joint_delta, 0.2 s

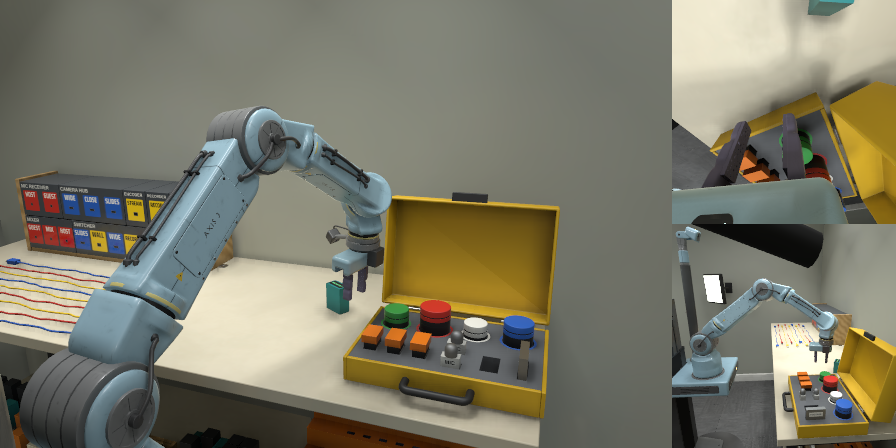R joints 5 45 -12 78 -3 68 64, 660 -106 108, 2 8 -100, 97 -25 0, 39. Torso joints 490. Base. Camera -336 -465 544, 89 37 -27, 38 -93 -2

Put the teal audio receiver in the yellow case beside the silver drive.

R464556490386511561577500 B500500500
